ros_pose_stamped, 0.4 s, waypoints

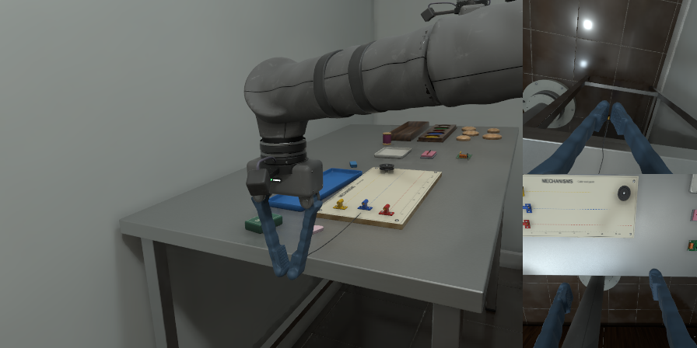R 400 -115 1118, 0 0 -100, 19 -98 0, 124. L 544 501 892, 0 0 -100, 100 1 0, 4. Camera 254 993 1181, 54 -81 -25, -84 -54 -6
right_pose: {position: {x: 0.3996, y: -0.1154, z: 1.1178}, orientation: {x: 0.995, y: 0.096, z: 0.000, w: 0.000}}
right_gripper: {position: 0.1240}
left_pose: {position: {x: 0.5437, y: 0.5006, z: 0.8922}, orientation: {x: 0.702, y: 0.712, z: 0.001, w: 0.001}}
left_gripper: {position: 0.0038}

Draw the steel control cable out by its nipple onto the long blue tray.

left_pose: {position: {x: 0.5438, y: 0.5005, z: 0.9362}, orientation: {x: 0.703, y: 0.712, z: 0.001, w: 0.000}}
left_gripper: {position: 0.0000}
